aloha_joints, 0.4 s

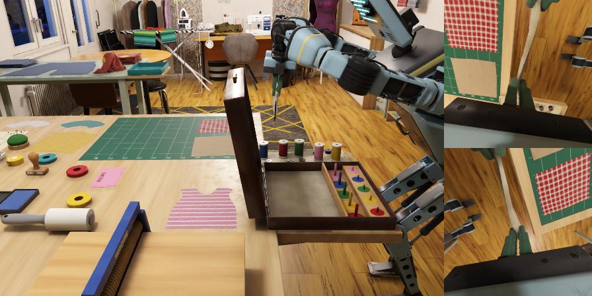R joints 145 1 -87 54 99 -102 -31, 608 -6 168, 11 -2 -99, 99 -8 11, 7. L joints 142 20 -83 68 97 -104 -45, 616 125 166, 11 -2 -99, -99 8 -11, 6. Torso joints 295. Base. Camera 701 1454 523, 8 -91 -40, -100 -8 -3
[2.476, 0.345, -1.444, 1.189, 1.692, -1.807, -0.780, 0.06, 2.528, 0.019, -1.518, 0.943, 1.731, -1.781, -0.546, 0.06, 0.295, 0.000, 0.000, 0.000]

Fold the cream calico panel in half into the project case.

[2.528, 0.367, -1.417, 1.386, 1.642, -1.762, -0.568, 0.06, 2.583, 0.182, -1.495, 1.242, 1.672, -1.735, -0.468, 0.06, 0.295, 0.000, 0.000, 0.000]
